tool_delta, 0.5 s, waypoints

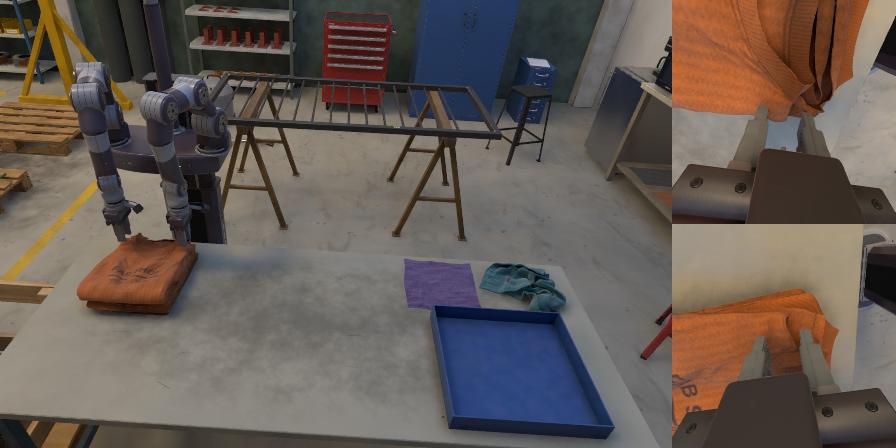R -722 1022 1302, 0 100 0, 4 0 100, 33. L -500 1023 1288, 0 100 0, 5 0 100, 33. Base. Camera 1952, 3 58 81, 100 -5 0

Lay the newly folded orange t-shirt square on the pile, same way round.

R497499527500500500500 L500501525 B500500500
